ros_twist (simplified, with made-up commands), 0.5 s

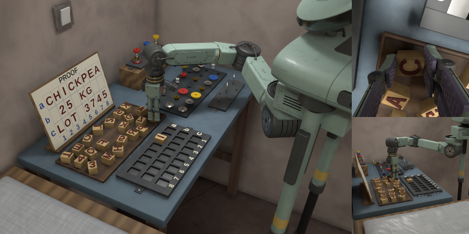R 695 95 38, 0 0 -100, -51 86 0, 35. Base. Camera -145 913 852, 54 -61 -58, -74 -68 2

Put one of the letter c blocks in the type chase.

twist: {linear: {x: 0.000, y: 0.000, z: 0.033}, angular: {x: 0.00, y: 0.00, z: 0.00}}
gripper: {position: 0.029}
cmd_vel: {linear: {x: 0.000, y: 0.000}, angular: {z: 0.000}}
